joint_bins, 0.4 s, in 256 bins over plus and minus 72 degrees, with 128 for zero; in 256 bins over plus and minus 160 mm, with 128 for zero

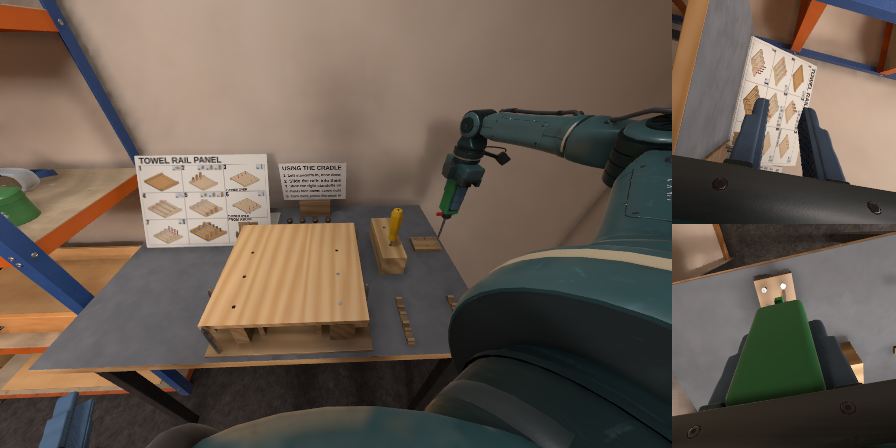R joints -37 105 24 68 107 -83 -77, 398 -622 190, -1 1 -100, -88 48 1, 42. L joints 20 65 -82 130 -65 -74 22, 395 236 111, 100 -2 -2, 2 1 100, 26. Torso joints 361. Base. Head -32 38. Camera 103 -46 541, 67 -42 -62, -53 -85 0

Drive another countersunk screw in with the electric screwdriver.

125 127 129 128 128 130 104 74 128 128 128 128 128 128 128 60 128 128 128 128 128 128
